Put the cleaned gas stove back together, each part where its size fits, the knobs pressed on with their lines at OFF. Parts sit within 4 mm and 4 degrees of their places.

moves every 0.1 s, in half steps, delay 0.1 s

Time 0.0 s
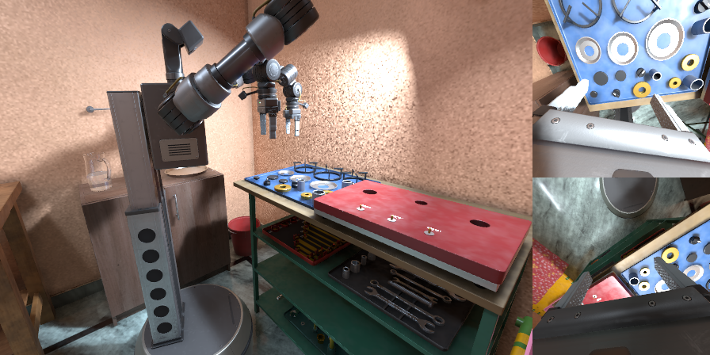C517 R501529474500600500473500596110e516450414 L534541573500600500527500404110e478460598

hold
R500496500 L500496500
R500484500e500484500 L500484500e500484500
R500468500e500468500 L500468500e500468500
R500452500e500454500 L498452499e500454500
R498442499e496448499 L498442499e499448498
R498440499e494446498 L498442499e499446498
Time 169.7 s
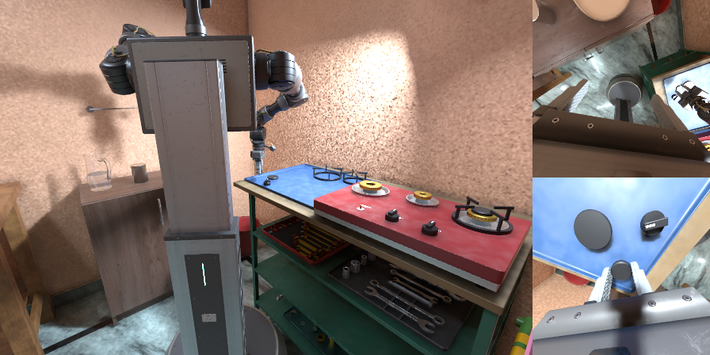C517 R493592577500600501478501402034e542490560 L397512598500600500600500502110e359431550

R614470402e624478449
R614474400e622480439
R614476400e621478429
R612476400
R612476400
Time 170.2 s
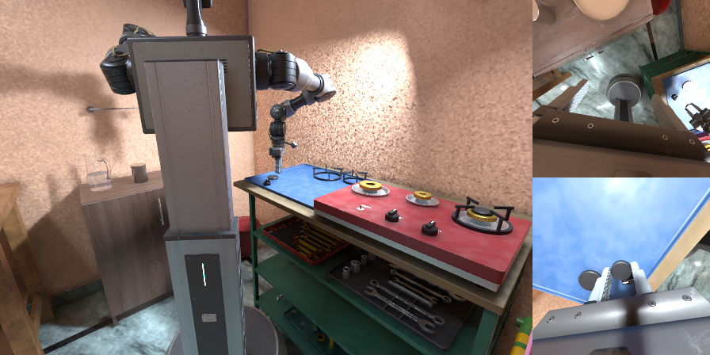C517 R517586556500600500478500402034e566486549 L398512598500600500600500502110e359431550

R612478400
R612478400
R612476400
R612476400
R612476402
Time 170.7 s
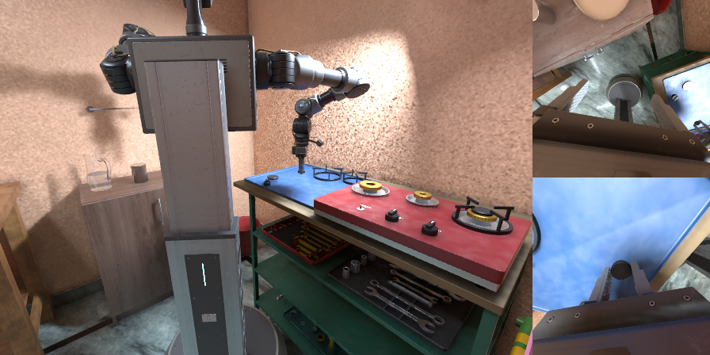C517 R546580531500600500478500402034e597481514 L398512598500600500600500502110e359431550

R614476400
R614476400
R612476400500500500500e525492283
R612478400e500500286
R610478400e482492303
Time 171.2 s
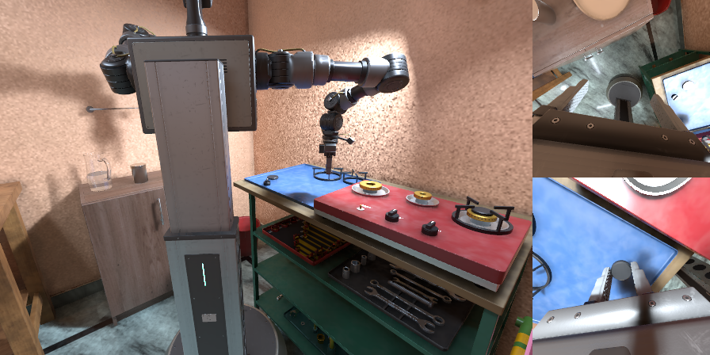C517 R573574508499600500478500402034e607479465 L398512597500600500600500502110e359431550

R612478400
R614478400
R616482400
R614486400e454482398
R614488400e457486414
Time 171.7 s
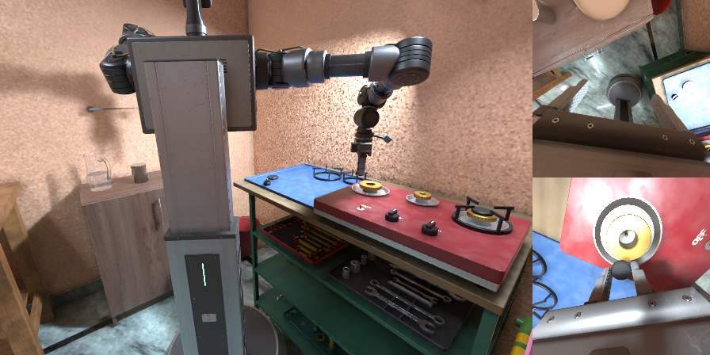C517 R600570484499600500478500402034e597474430 L398512597500600500600500502110e359431550

R614488400e464484439
R614486400e472484455
R614486402e483480475
R610490406e492484490
R593502420e500494500
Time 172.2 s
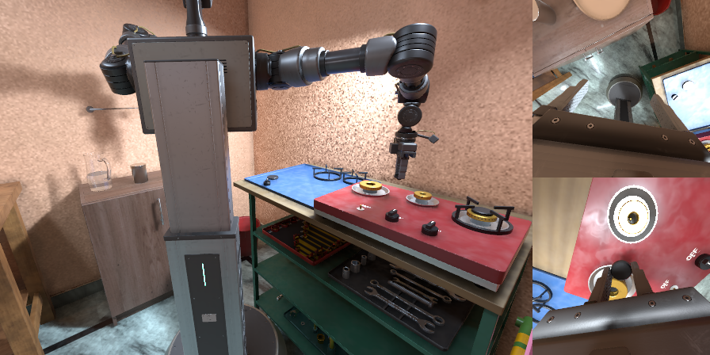C517 R624568463499600500478500402034e592471420 L398512597500600500600500502110e359431550

R573516437
R543530464
R521534483
R504526496
R500514500
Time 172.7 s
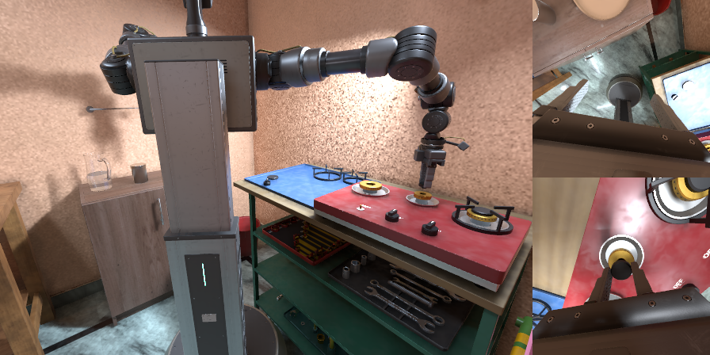C517 R637573452500600500478500402034e593473421 L398512597500600500600500502110e359431550

R500504502
hold
hold
hold
R498506500
R496514500500498500500
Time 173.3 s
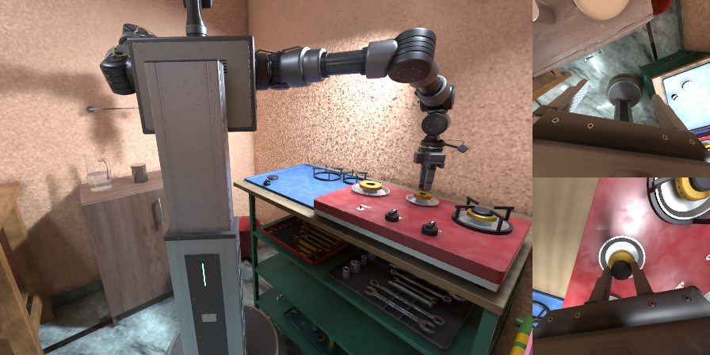C517 R637574452500600500478500402034e593473422 L398512597500600500600500502110e359431550

R496518500
R498516500
R500516500
R500514500
R500510498
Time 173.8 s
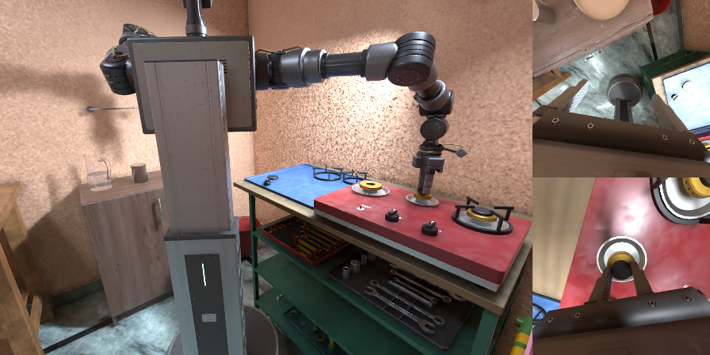C517 R636578452500600500479500402034e594476422 L398512597500600500600500502110e359431550

hold
hold
hold
R500500500500500500515
hold
hold
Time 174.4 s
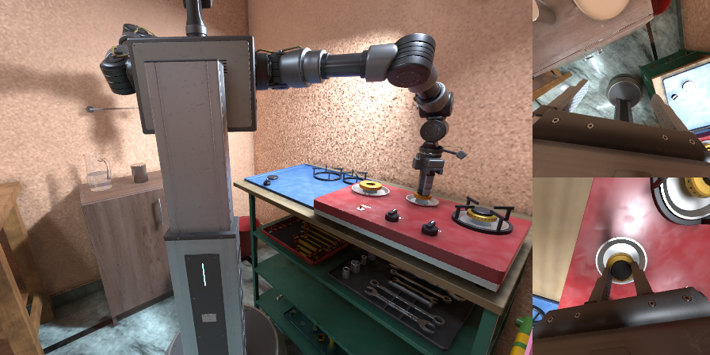C517 R637579452500600500479500402046e594476423 L398512597500600500600500502110e359431550

hold
R496488502
R494466506
R479456521
R454462544e493484486
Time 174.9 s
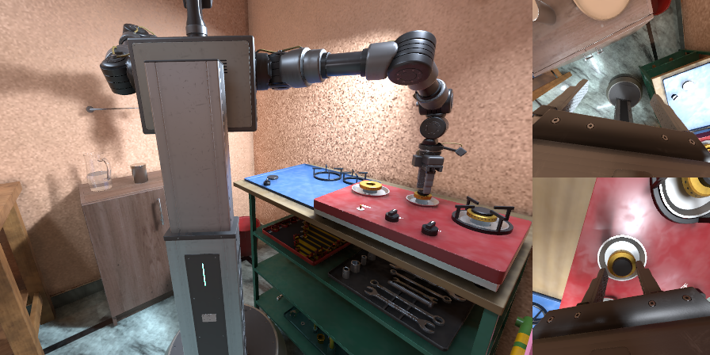C517 R636575452500600500479500402049e593475422 L398512597500600500600500502110e359431550

R429478573500500500503e496500494 Le498498500
R408490595e504510506 Le498498498
R398500606500500500508e515512523
R394504612e524518541 Le500496498
R391506614500500502506e534522561
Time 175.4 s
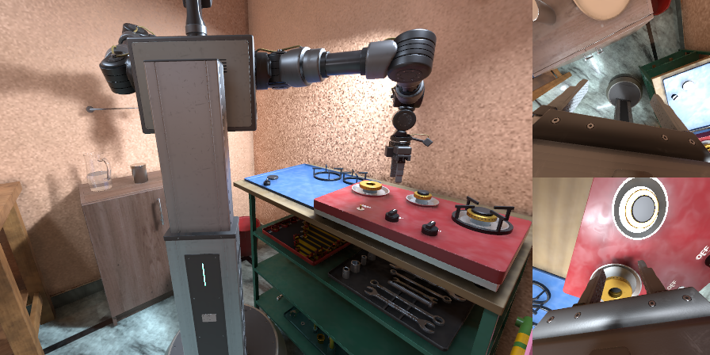C517 R615572474501600500479500402057e594474424 L398511597500600500600500502110e359430550

R392508610
R392506610500500502506
R392508610
R392510612500500500506
R392514612
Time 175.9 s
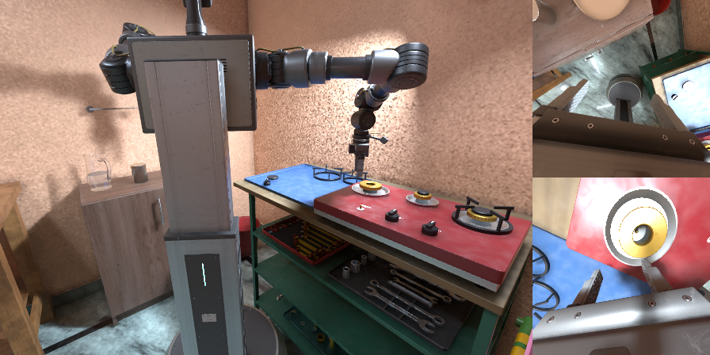C517 R589573500500600500479500402075e604477449 L398511597500600500600500502110e360431550

R394516610500500502505
R392518612
R392518610500500502505
R392520610
R392520612e449510690
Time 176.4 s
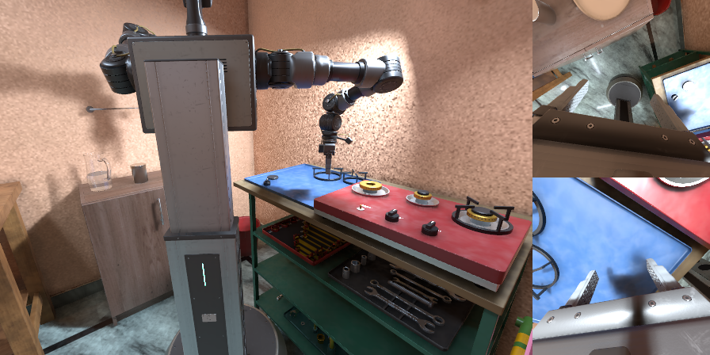C517 R567577524500600499479499402085e606478483 L398512597500600500600500502110e360431550

R392520610
R394518610
R392518608502500500500
R392520610
R394520610e395516622
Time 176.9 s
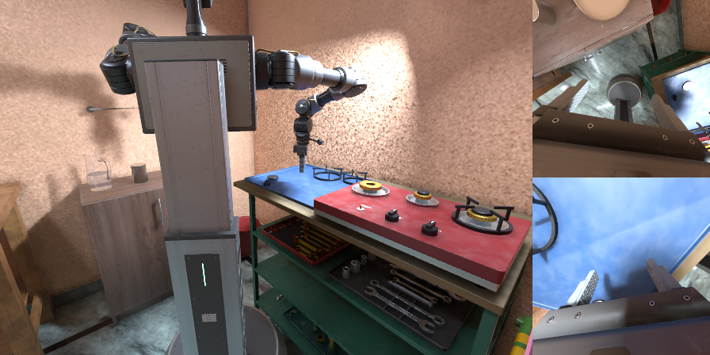C517 R539583552500600500479500402085e586482531 L398512597500600500600500502110e360431550

R394518610e390514610
R392518612e384512600
R396520606
R402524600
R421528579
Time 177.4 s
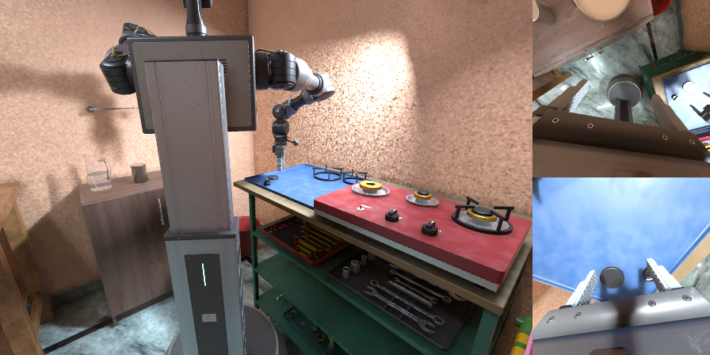C517 R516587576500600499479499402085e565485550 L398512598500600500600500502110e360431550

R450530552
R477528525
R494518510
R500508502
hold
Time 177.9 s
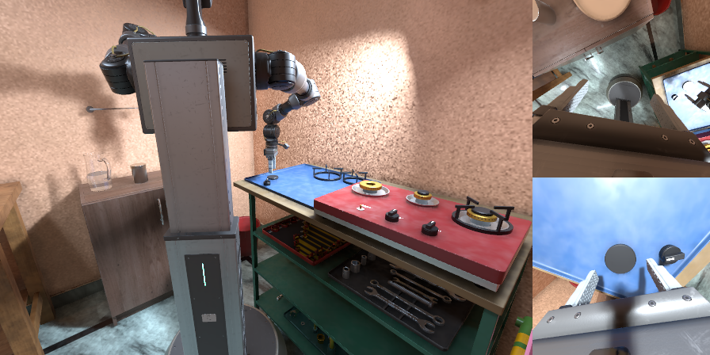C517 R507593585500600500479500402085e550491557 L398512597500600500600500502110e360431550

hold
hold
R502518500
R504534500500502500500
R504544498
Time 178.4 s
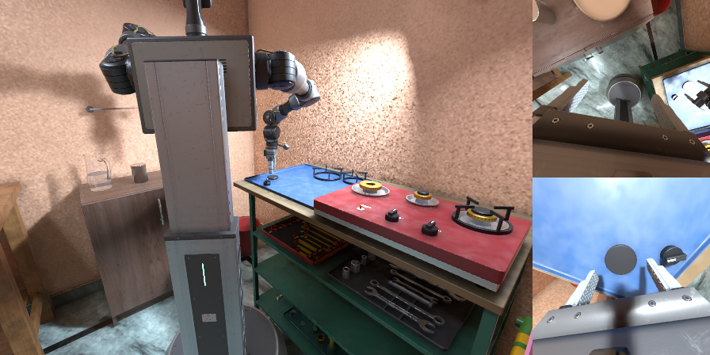C517 R507596585500600500479500402085e550493557 L398512597500600500600500502110e360431550

R502538500
R500532500
R500524502500500500470
R498514500
hold
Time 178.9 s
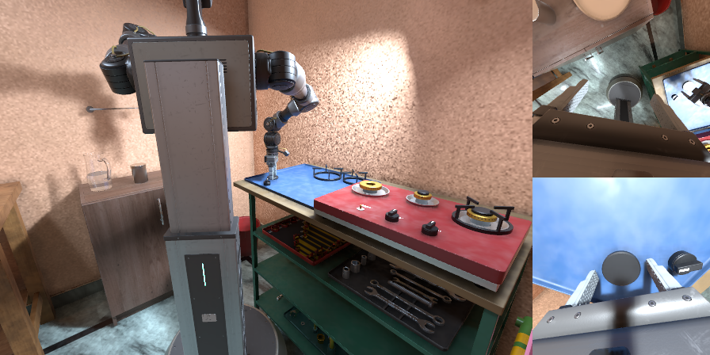C517 R507603585500600500478500402078e548498557 L398512597500600500600500502110e360431550

hold
hold
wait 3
R502476496e508478502
R508456490
R525442473
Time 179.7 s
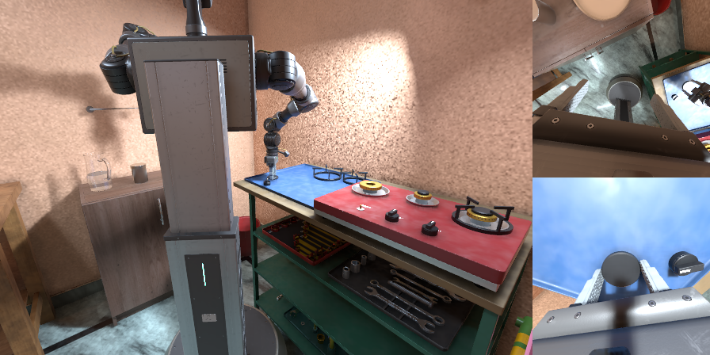C517 R507603585500600499478499402065e548497557 L398512598500600500600500502110e360431550

R548446448
R571454421
R590460403
R598468392500500500500e613470424
R598468392
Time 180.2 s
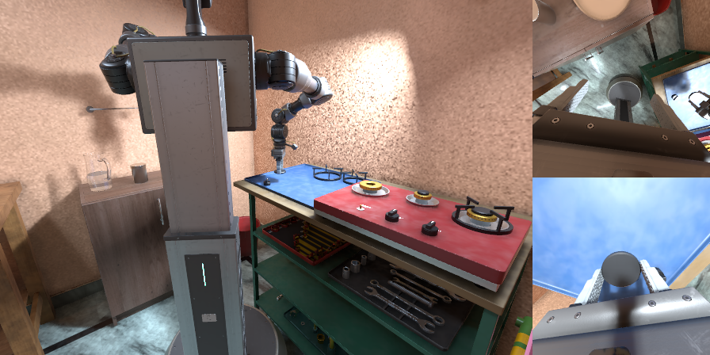C517 R522590569500600500478500402065e571487545 L398512598500600500600500502110e360431550

R598470392
R598470390
R598470390
R598468390
R598470390
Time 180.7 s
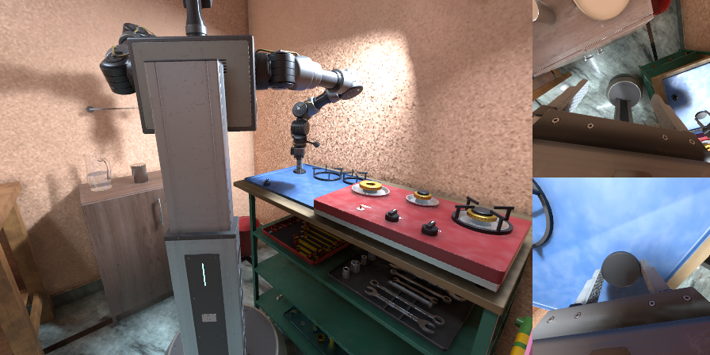C517 R545583544500600500478500402065e595482518 L398512598500600500600500502110e360431550

R598470392
R596470392
R596468392
R596468392
R598470390e500498304
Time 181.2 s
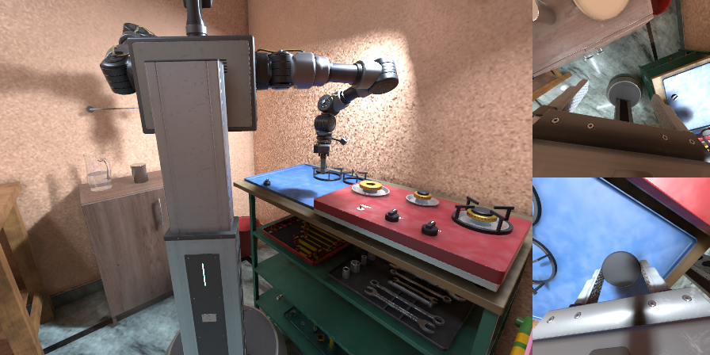C517 R566577521500600500478500402065e606479485 L398512598500600500600500502110e360431550

R598470390e486492307
R596472392e471484329
R598470390e462456352 Le500500500
R594472396
R579484413
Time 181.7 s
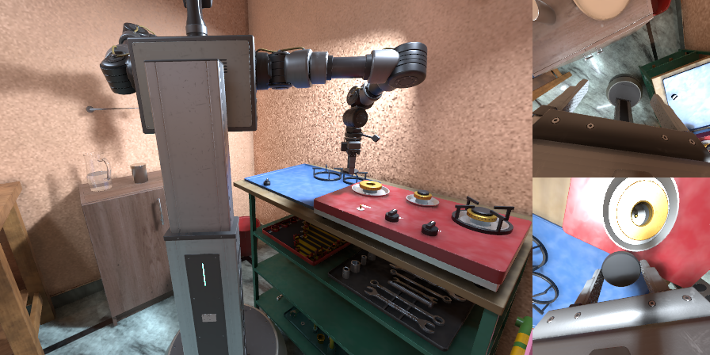C517 R592570493500600500478500402065e600472436 L398512597500600500600500502110e360431550

R561504434
R536522461
R517530483
R504524496
R500512500
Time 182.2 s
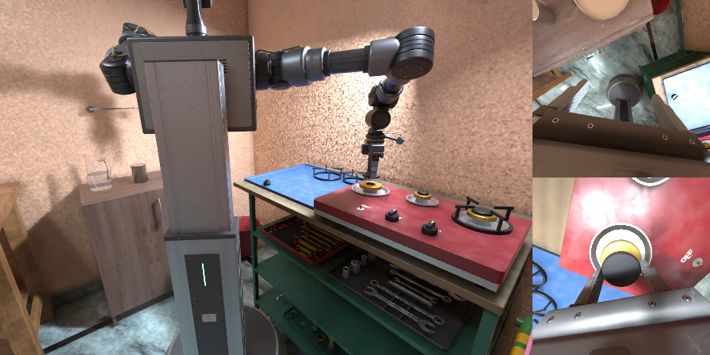C517 R603573481500600500478500402065e597472429 L398512597500600500600500502110e360431550

hold
hold
hold
hold
R500500500
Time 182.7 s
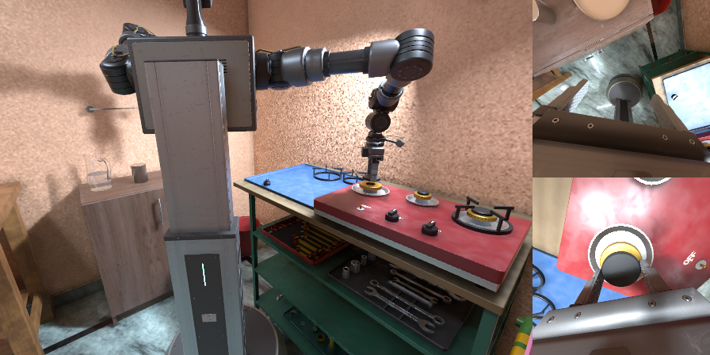C517 R602574481500600500478500402065e597472429 L398512597500600500600500502110e360431550

hold
hold
R498504500
R498510500
R500516500
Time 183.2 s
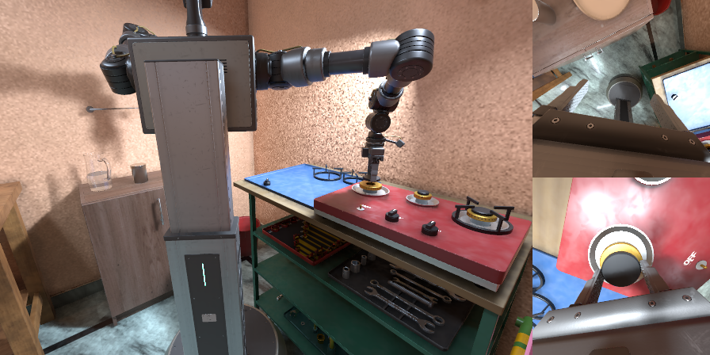C517 R602575481500600500478500402065e598472430 L398512597500600500600500502110e360431550

R500516500
R500514500e502512502
R498512500
R498508500
hold
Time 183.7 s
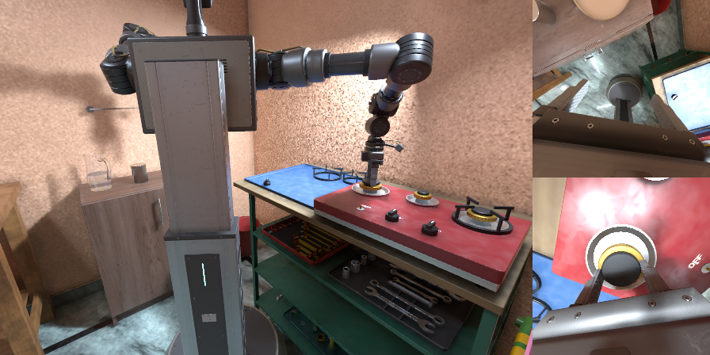C517 R603578481500600500478500402065e598474431 L398512598500600500600500502110e360431550

hold
hold
R500498500500500500514
hold
hold
hold
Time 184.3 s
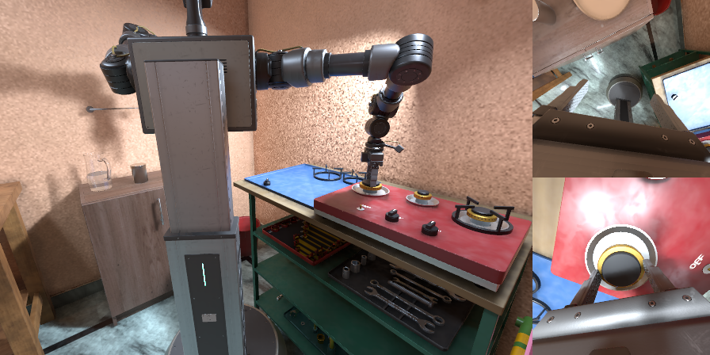C517 R603579481500600500478500402079e598474431 L398512597500600500600500502110e360431550

R500488502
R502468508
R505458530500498500494
R510462562
R516478601500496500470e535508583
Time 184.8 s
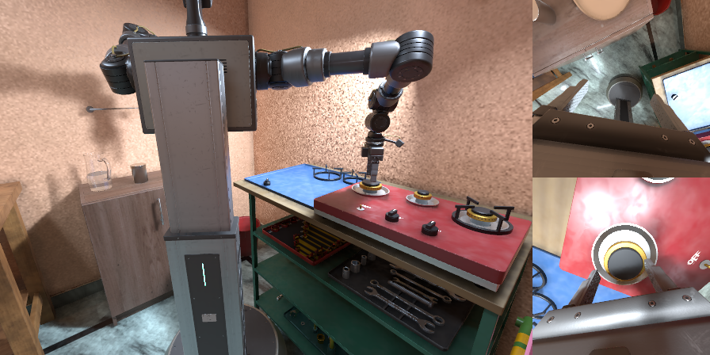C517 R603573484500600500479500402079e598472431 L398512597500600500600500502110e360431550

R521492631e538518616
R526504649500496500460e537522638
R526512655498494500472e530516653
R526514655500494500471e518516655
R524516651500494500500
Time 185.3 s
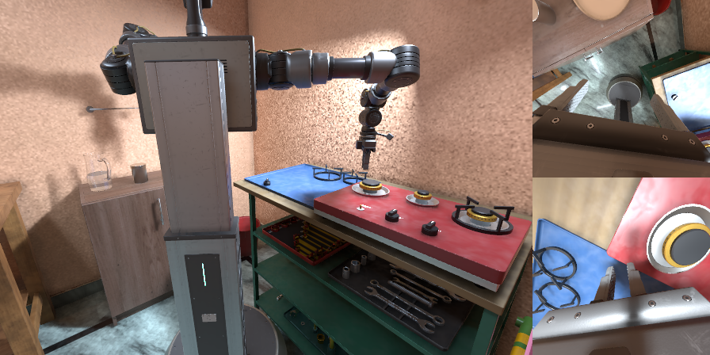C517 R609573519500600500483500402008e607476466 L398512598500600500600500502110e360431550

R526516651500494500500
R526518651500494498500
R524520649500494498500
R525524641e456520650
R520526613
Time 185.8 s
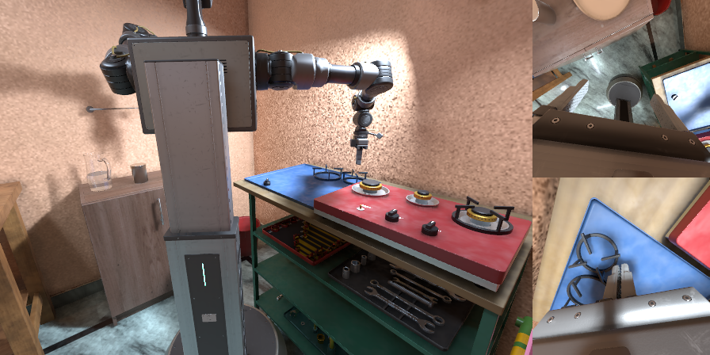C517 R614577552499600499487499401003e604480495 L398512597500600500600500502110e360431549

R515528573
R507526532
R506518510
R504508500
hold
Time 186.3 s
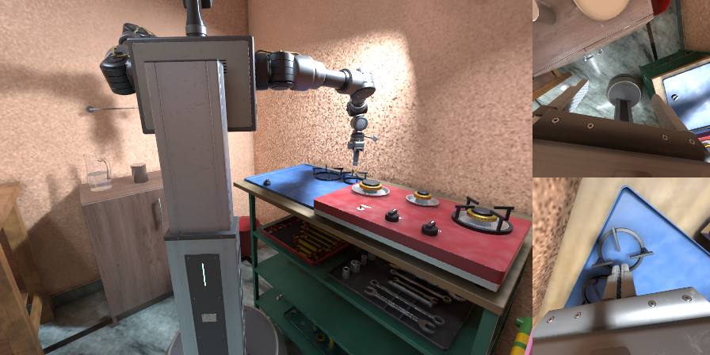C517 R617583565500600499487499401003e596485515 L398512597500600500600500502110e360431550

hold
hold
hold
R500518498502498500500
R500534498
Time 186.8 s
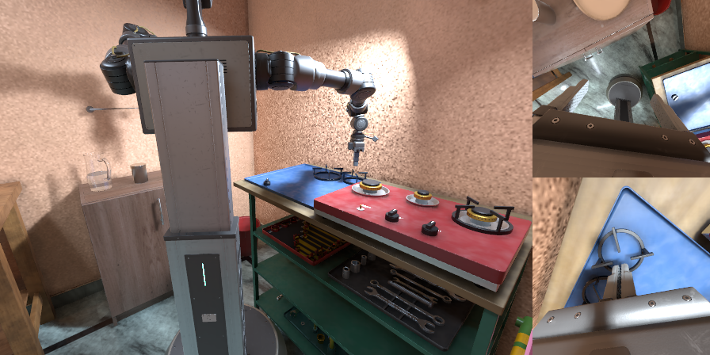C517 R617584565500600500487500401003e596485515 L398512597500600500600500502110e360431550

R500548498
R500544502
R500536500
R500524500500500500522
R500512498
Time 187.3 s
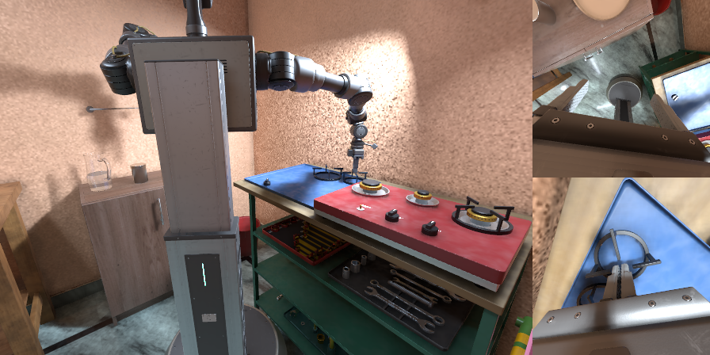C517 R617593565500600500488500401003e594490517 L398512598500600500600500502110e360431550

R500506498
hold
hold
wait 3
R500478498
R500450492
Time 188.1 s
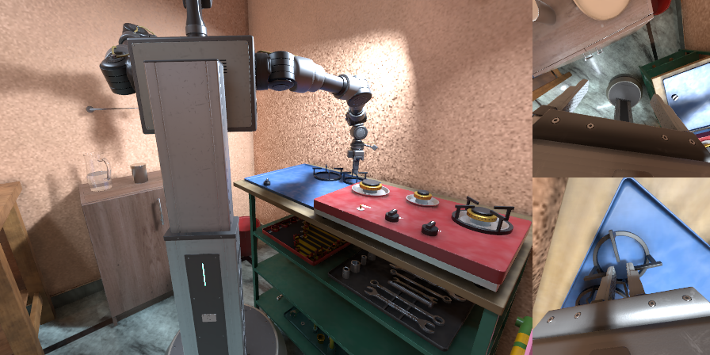C517 R617594565500600500488500401020e594491517 L398512597500600500600500502110e360431550

R507416466
R511398432
R516398399
R519410379
R523436361
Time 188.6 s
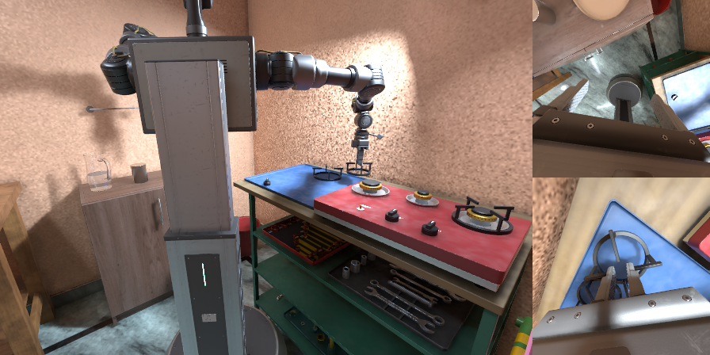C517 R619574551500600500488500401020e604479494 L398512598500600500600500502110e360431550

R526456353
R526470349
R524472349
R524472347500502500500e489468359
R524472345e481444371
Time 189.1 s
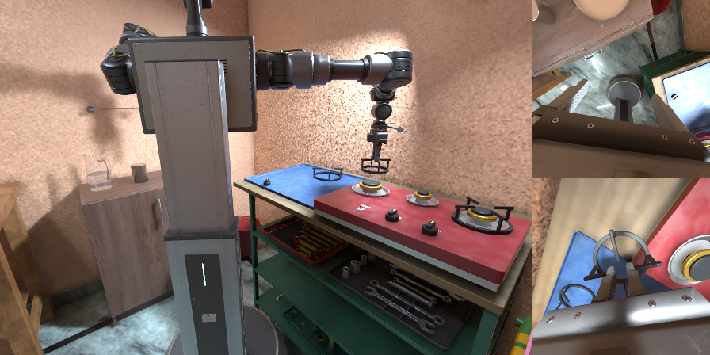C517 R625565517500600501488501401020e606474460 L398512598500600500600500502110e360431550

R526470347e473434383
R526474349
R526482349
R526490347
R526496347e459478416
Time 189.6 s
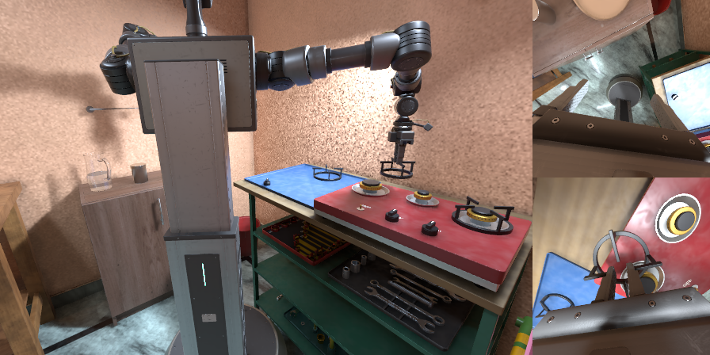C517 R631560484500600501487501401020e601464438 L398512597500600500600500502110e360431550

R526502353e461486426
R519516381e472504447
R513532412
R506540454
R505540482
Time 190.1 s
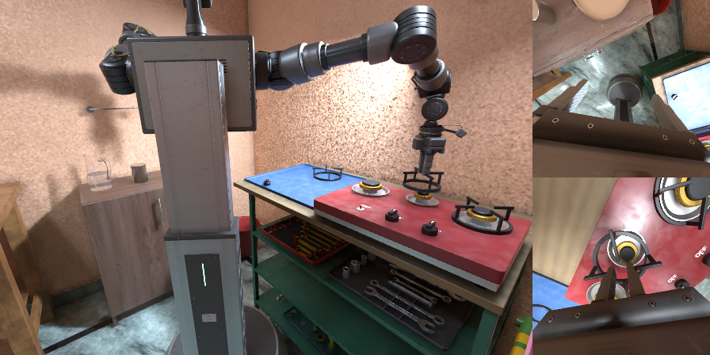C517 R636563454500600501487501401020e593462423 L398511597500600500600500502110e360431550

R502526498
R500514502
hold
hold
hold
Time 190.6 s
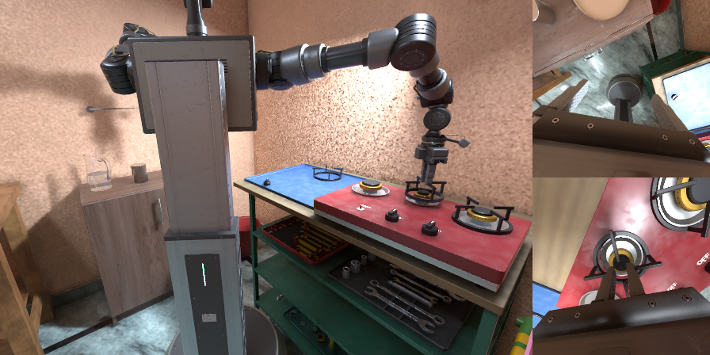C517 R637570451500600500487500401020e593465423 L398512597500600500600500502110e360431550

R498496500
hold
R498502500
R496508500
R496514500
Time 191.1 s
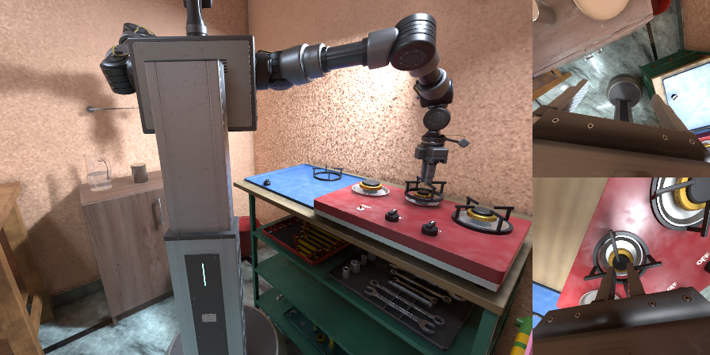C517 R637570451500600500487500401020e593465423 L398512597500600500600500502110e360431550

R496516500
R498518500
R500522500
R500518500
hold
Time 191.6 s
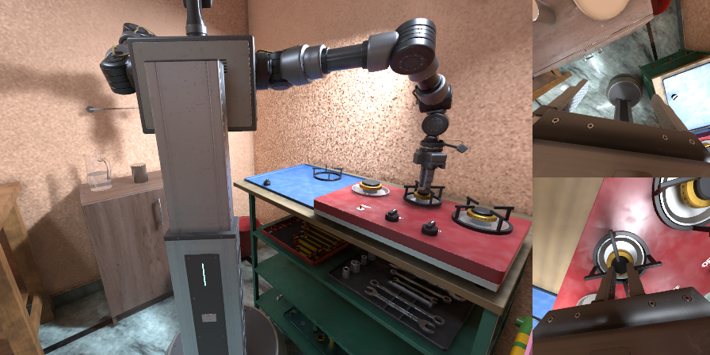C517 R637575451500600500487500401020e594469424 L398512597500600500600500502110e360431550

R498500500
hold
hold
hold
R500498500500500500490
R500498500500500500490
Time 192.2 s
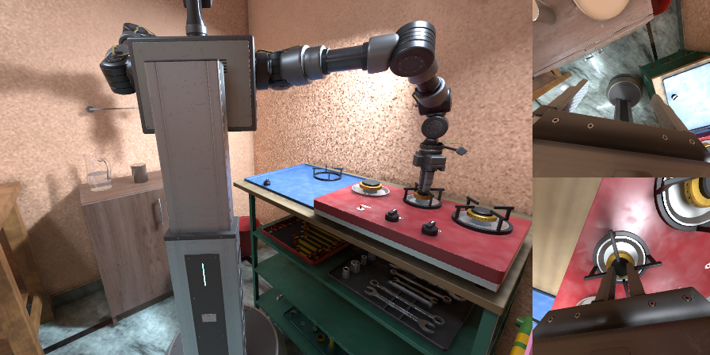C517 R636576451500600500487500401020e594469424 L398512597500600500600500502110e360431550

R500498500500500500491
R498498500500500500497
R498496500
R498478504
R495458514
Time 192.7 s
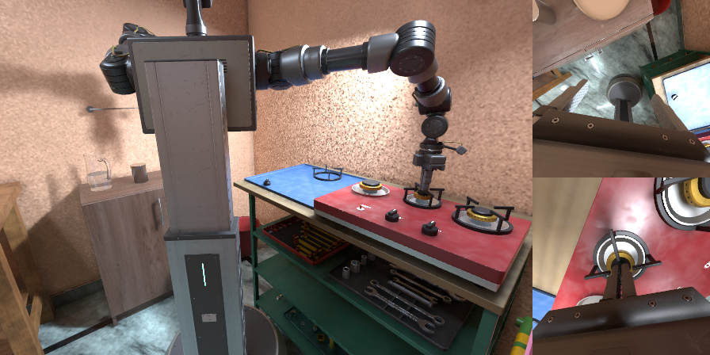C517 R636575451500600500487500401004e594469424 L398512597500600500600500502110e360431550

R484454543
R471466575500500500505e507488516
R460484613e519506533
R451496636500500500509e530516555
R448504648e537524576
